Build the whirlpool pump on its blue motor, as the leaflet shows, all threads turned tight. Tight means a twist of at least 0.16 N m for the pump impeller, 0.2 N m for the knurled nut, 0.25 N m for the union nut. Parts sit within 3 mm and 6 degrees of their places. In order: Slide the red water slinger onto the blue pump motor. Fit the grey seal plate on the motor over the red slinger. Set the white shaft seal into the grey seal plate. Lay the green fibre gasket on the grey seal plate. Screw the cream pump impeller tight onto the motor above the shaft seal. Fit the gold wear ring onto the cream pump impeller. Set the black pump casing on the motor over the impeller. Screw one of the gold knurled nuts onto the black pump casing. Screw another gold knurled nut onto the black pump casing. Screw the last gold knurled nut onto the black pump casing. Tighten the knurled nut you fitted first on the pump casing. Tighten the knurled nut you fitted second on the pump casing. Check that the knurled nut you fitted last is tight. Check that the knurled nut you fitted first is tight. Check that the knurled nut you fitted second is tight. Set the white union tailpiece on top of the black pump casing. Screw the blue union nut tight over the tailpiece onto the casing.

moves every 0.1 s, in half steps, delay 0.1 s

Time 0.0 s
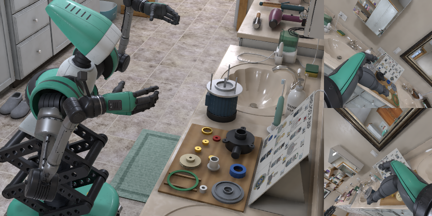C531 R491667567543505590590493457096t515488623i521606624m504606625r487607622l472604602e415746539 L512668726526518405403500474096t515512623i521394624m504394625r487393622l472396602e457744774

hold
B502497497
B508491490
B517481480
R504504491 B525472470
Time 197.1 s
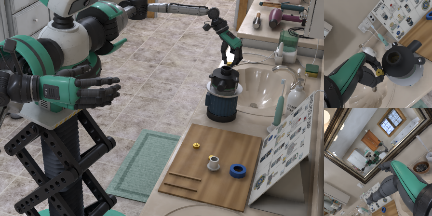C531 R472618489573504568568493427096t515488623i521606624m504606625r487607622l472604602e386694502 L584708706500600501418500558017t516470624i524439625m507437625r490460559l479460554e483658726

L501498503499610502500
L501498503499596502500t500482494r499499499l500499499
L501496503499580502500e598482421
L501496503499570502500
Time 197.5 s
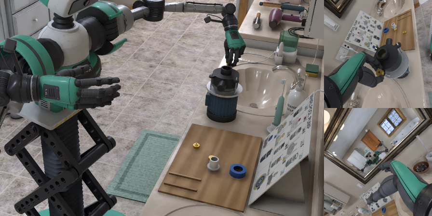C531 R472618489573504568568493427096t515488623i521606624m504606625r487607622l472604602e386694502 L584708706501600500478500598017t517470624i524438625m507437625r490459557l479460552e502655716

L501494503499548502500r500499499l500499499
hold
Lt499483494r500499499
hold
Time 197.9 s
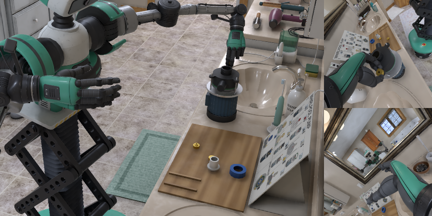C531 R472618489573504568568493427096t515488623i521606624m504606625r487607622l472604602e386694502 L585708706501600499512501599017t517469624i524438625m507437625r490458556l478458551e514654702

Lt499487496i498509497m499509496r500499500
L501496503502494501500t500495499i499503499m500503499
L501496507502486501500t500501500i500499500m500499500r500501500
L501498507502464501500t500501500i500499500r500501500
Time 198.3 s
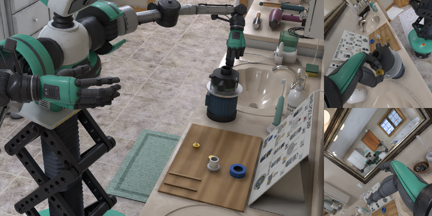C531 R472618490573504568568493427096t515488623i521606624m504606625r487607622l472604602e386694502 L585708706500600500511500599018t517469624i524437626m506436625r490457556l478458551e514654703

L500500504500442500500t500502500i500499500m500499500
L499500502500426500500t500503500i500499499m500499499
L498502499500412500500t500505500i500496499m500496499r500500501l500500501
L500500496500394500500t499505500i499496499r500500503l500501504e394528567
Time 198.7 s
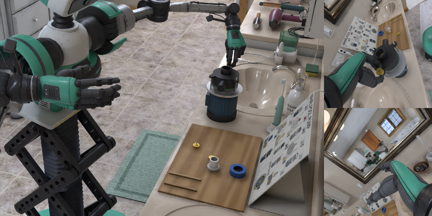C531 R472618490573504568568493427096t515488623i521606624m504606625r487607622l472604602e386694502 L585708707500600501470499595024t517472624i525433626m507432626r490458556l478458551e498655719

L498498495499388497500i498496500r500501503l500501503
L499496493499390497500i499499500r500501507l501502505
L498496495499396497500t499501500m500501500r500501505l500500503e440508522
L500498496499400497500i500501500m500501500r500500504l500500503
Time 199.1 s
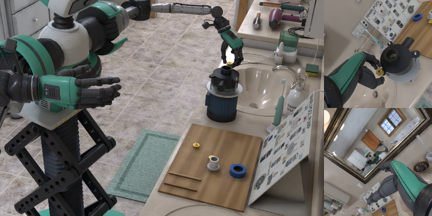C531 R472618490573504568568493427096t515488623i521606624m504606625r487607622l472604602e386694502 L584708706499600501418499557031t516476624i523429625m507429625r490459560l478460555e483658726

L502498496499402497500r500500502l500500502
L503498497501402498500r500500502
L503498499503400499500
L502500501503394499500r500500501l501500501
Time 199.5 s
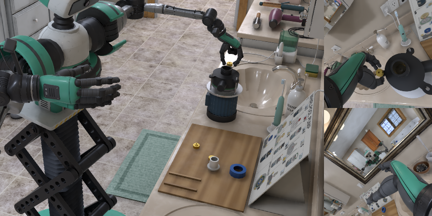C531 R472618490573504568568493427096t515488623i521606624m504606625r487607622l472604602e386694501 L584708706500600499400500491031t515476624i524430625m507430625r490460565l478460558e479657728

L502500501502386501500
L502500501502382501500l500501501
L502498501502380501500l500501501
L500498500502380501500e597492438
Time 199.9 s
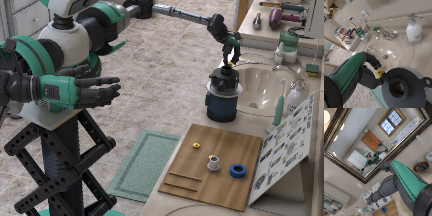C531 R472618490573504568568493427096t515488623i521606624m504606625r487607622l472604602e386694501 L585708706501600499435500424031t515476624i524430625m507430625r490460566l479460559e490656723

L501498498504380502500
L499498497504410502500e571486442
L496502498503454503500
hold
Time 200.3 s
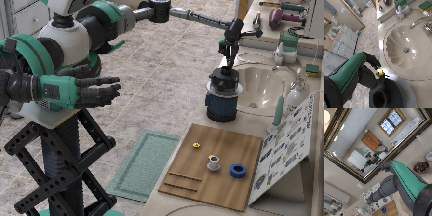C531 R472618490573504568568493427096t515488623i521606624m504606625r487607622l472604602e386694502 L585708705501600500510500400031t515476624i524430625m507430625r490460566l479461560e508654710

L497498501499498502500
Lt500501500
Lt500496500i500504500m500505500
L500500500500504500500
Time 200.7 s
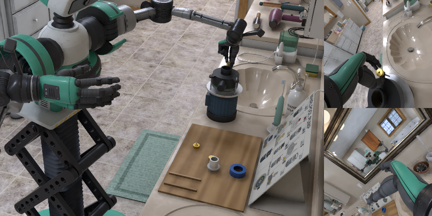C531 R472618490573504568568493427096t515488623i521606624m504606625r487607622l472604602e386694502 L585708705501600500512500401031t515476624i524430625m507430625r490460566l479461560e508654710

L500500500500506500500i500504500m500505500
L500500500500508500500t500497500i500504500m500505500
L500500500499514502500t500497500i500504500m499500500
L500500500499522502500i500504500m500499500
